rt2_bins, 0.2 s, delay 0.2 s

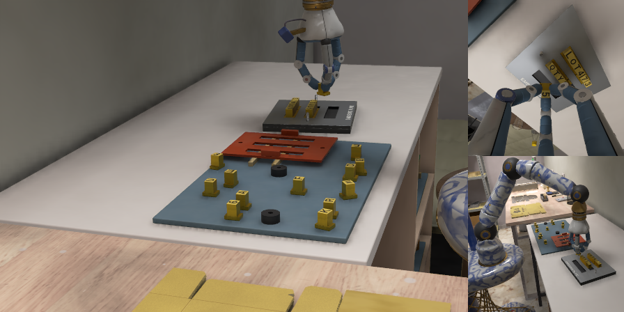R 476 -220 83, -5 -7 -100, 47 -88 4, 12, tips 0 -15 145, 12 7 146, -11 6 145. Base. Camera 165 1185 395, 32 -90 -31, -94 -33 -3

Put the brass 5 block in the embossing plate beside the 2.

0 137 112 125 128 128 172 255 128 128 128 128 128 128 128 128 128 128 128 128
